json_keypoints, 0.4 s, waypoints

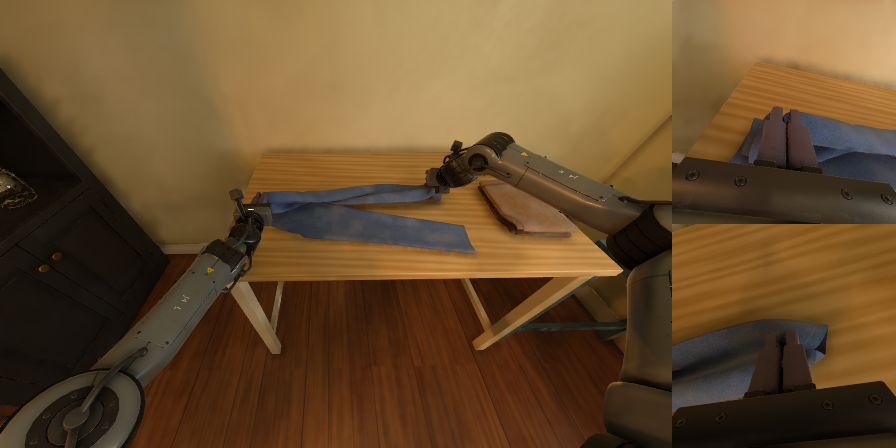R 599 -664 889, 57 -45 -69, -62 -78 0, 8. L 827 -140 895, 87 -48 -13, -49 -87 0, 6. Base. Head -32 45. Camera 229 -43 1334, 60 -37 -71, -53 -85 0
{"right": {"points": [531.4, -610.7, 971.6, 608.0, -653.5, 888.6, 590.8, -675.4, 888.6]}, "left": {"points": [722.8, -82.3, 910.6, 820.3, -151.7, 894.5, 833.1, -128.7, 894.5]}, "base": [0.0, 0.0, 0.000], "head": [-0.558, 0.785]}

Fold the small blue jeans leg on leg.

{"right": {"points": [491.0, -581.7, 955.7, 562.4, -632.2, 872.4, 544.8, -650.6, 872.4]}, "left": {"points": [722.7, -82.3, 910.7, 820.1, -152.0, 894.7, 833.3, -128.1, 894.6]}, "base": [-0.1, 0.0, 0.000], "head": [-0.556, 0.785]}
